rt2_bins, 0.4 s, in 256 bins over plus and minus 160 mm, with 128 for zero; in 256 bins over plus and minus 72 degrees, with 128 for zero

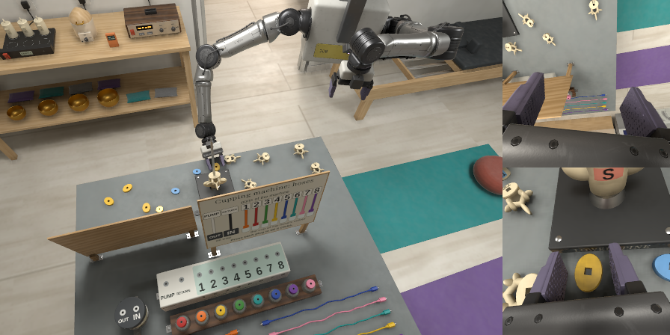R 490 -508 23, 77 37 -52, 43 -90 0, 53. L 515 -56 560, 0 0 -100, 0 100 0, 94. Base. Camera 1289 -362 1258, -54 1 -84, -6 100 5

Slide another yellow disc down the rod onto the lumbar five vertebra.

0 128 128 128 128 128 128 193 128 128 128 128 128 128 0 128 128 128
